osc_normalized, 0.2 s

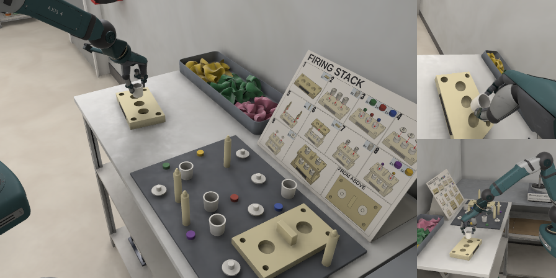R 597 34 102, 0 0 -100, 100 4 0, 18, tips 15 24 124, 15 69 125, 6 45 62. Base. Camera -92 -845 688, 62 52 -59, 65 -76 0

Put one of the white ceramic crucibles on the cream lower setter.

[0.128, 0.220, -0.061, 0.002, 0.001, 0.102, 0.93, 0.000, 0.000, 0.000, 0.000, 0.000, 0.000, 0.000, 0.000, 0.000, 0.000, 0.000, 0.000]
